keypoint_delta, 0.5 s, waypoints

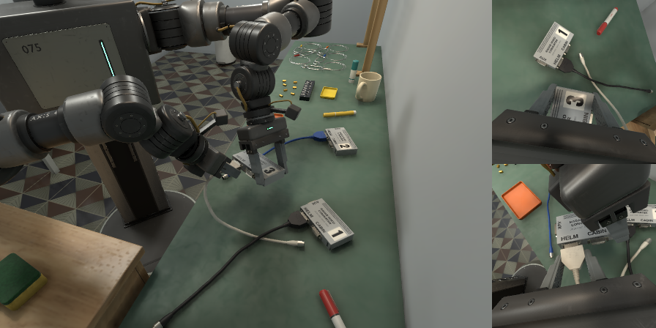R -60 434 486, 46 79 40, 68 -1 -74, 39. L 42 435 462, 18 87 -45, -76 -16 -63, 65. Camera 554, -3 66 75, 100 4 0

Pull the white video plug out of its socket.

R490498502534501461480501516 L503500503505503509493498493
